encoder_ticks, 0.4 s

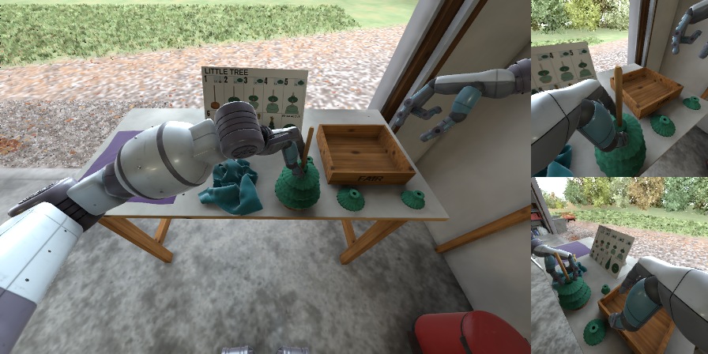R joints 97 84 -63 106 123 -62 -5, 619 -389 268, -24 45 -86, 87 49 1, 31, tips 21 23 153, 22 93 155, 9 54 93. L joints 83 34 -62 129 45 -73 76, 577 -106 161, -13 -48 -87, -96 27 0, 19, tips 22 -30 153, 22 -85 156, 9 -56 79. Torso joints 418. Base. Head 0 52. Camera 218 0 563, 62 0 -78, 0 -100 0
3148,3007,1336,3252,3448,1347,1986,31,21,23,153,22,93,155,9,54,93,2990,2440,1345,3518,2557,1218,2917,19,22,-30,153,22,-85,156,9,-56,79,418,0,0,2048,2048,2635

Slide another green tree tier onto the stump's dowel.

3148,3006,1336,3251,3448,1347,1986,31,21,22,153,22,93,155,9,54,93,2990,2440,1345,3517,2557,1218,2917,32,22,-22,153,21,-94,154,9,-55,90,418,0,0,2048,2047,2635
